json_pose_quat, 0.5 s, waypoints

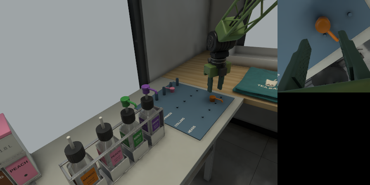R 940 -244 68, 0 0 -100, -8 -100 0, 46. Base. Camera 392 311 500, 84 -25 -49, -35 -93 -13
{"arm": {"position": [0.940, -0.244, 0.068], "rotation": [0.002, -0.999, 0.040, -0.002], "gripper": 0.046}, "base": [0.000, 0.000, 0.000]}

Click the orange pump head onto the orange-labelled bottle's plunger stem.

{"arm": {"position": [0.948, -0.245, 0.012], "rotation": [0.002, -0.999, -0.048, 0.000]}}
